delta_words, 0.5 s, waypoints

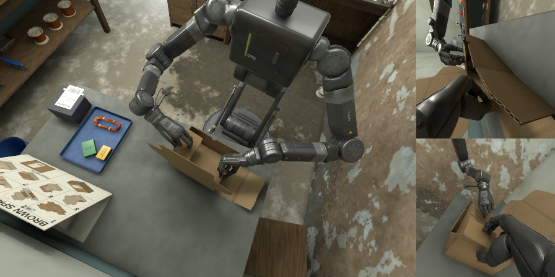R -69 816 352, 30 93 -21, 76 -37 -54, 45, tips 15 19 124, 24 79 125, 7 80 124, -10 40 65, -21 39 59. L 91 859 220, -39 68 -62, 86 2 -52, 0, tips 15 -40 124, 17 -52 125, 6 -45 63, -10 -43 56, -22 -42 51. Base. Camera 900, 4 91 41, 100 -4 0

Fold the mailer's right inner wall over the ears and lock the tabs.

R left 16 up 17 away 5 tipnear 20 ccw 1 tipright 29 close 15t501508499i500494499m499492500r500501496l500501498 L left 1 down 3 near 1 tipright 1t509472486i506528485m500500500r500500500l500500500 B500500500
